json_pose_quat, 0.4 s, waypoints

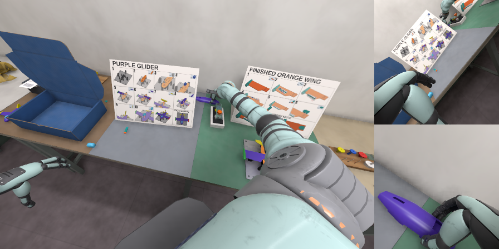R 567 -574 815, 21 16 -96, 66 -75 2, 40, tips 13 13 104, 18 64 106, 4 67 105. L 400 191 967, 0 0 -100, -64 77 0, 81, tips 13 14 101, 18 -93 102, 3 -94 103. Base. Head -34 46. Camera 114 -45 1382, 50 -39 -78, -55 -83 6
{"right": {"position": [0.567, -0.574, 0.815], "rotation": [0.038, -0.926, -0.353, -0.129], "gripper": 0.040, "thumb": [0.013, 0.013, 0.104], "index": [0.018, 0.064, 0.106], "middle": [0.004, 0.067, 0.105]}, "left": {"position": [0.400, 0.191, 0.967], "rotation": [0.001, 0.339, -0.941, 0.000], "gripper": 0.081, "thumb": [0.013, 0.014, 0.101], "index": [0.018, -0.093, 0.102], "middle": [0.003, -0.094, 0.103]}, "base": [0.000, 0.000, 0.000], "head": [-0.589, 0.803]}

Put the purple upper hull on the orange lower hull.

{"right": {"position": [0.554, -0.585, 0.814], "rotation": [0.039, -0.926, -0.352, -0.128], "gripper": 0.025, "thumb": [0.014, 0.019, 0.103], "index": [0.018, 0.059, 0.105], "middle": [0.004, 0.065, 0.105]}, "left": {"position": [0.400, 0.190, 0.967], "rotation": [0.002, 0.339, -0.941, 0.000], "thumb": [0.012, 0.015, 0.101], "index": [0.018, -0.094, 0.102], "middle": [0.004, -0.094, 0.103]}}
